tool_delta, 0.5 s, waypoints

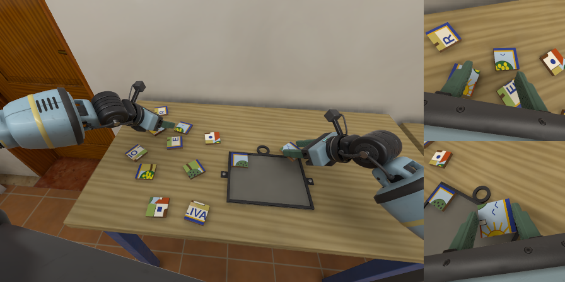R 254 451 391, -44 68 59, 81 1 59, 54. L -171 448 516, 42 69 59, 81 1 -59, 68. Base. Head 14 47. Camera 521, 0 73 68, 100 0 0

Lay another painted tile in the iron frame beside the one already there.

R515461517530500472491 L485446500491503508500 B500500500
